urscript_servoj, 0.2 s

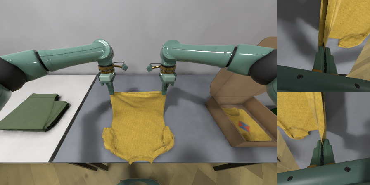R joints 108 25 -104 80 142 -108 -3, 523 -138 181, -18 -2 -98, 98 1 -18, 3. L joints 103 28 -97 81 140 -112 1, 523 148 183, -17 -1 -99, -99 -2 17, 2. Torso joints 304. Base. Head 0 45. Camera 161 0 542, 71 0 -71, 0 -100 0
servoj([1.8798, 0.4300, -1.8150, 1.3913, 2.4799, -1.8804, -0.0610]) # right
rq_move(248) # right
servoj([1.8060, 0.4877, -1.6851, 1.4219, 2.4383, -1.9610, 0.0163]) # left
rq_move(250) # left
set_torso([0.304])
set_base([0.000, 0.000, 0.0000])
set_head([-0.0008, 0.7857])

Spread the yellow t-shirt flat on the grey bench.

servoj([1.9599, 0.4430, -1.8145, 1.4254, 2.5448, -1.9221, -0.0222]) # right
rq_move(253) # right
servoj([1.8873, 0.5013, -1.6868, 1.4575, 2.5097, -2.0045, 0.0618]) # left
rq_move(255) # left
set_torso([0.278])
set_head([0.0003, 0.7852])
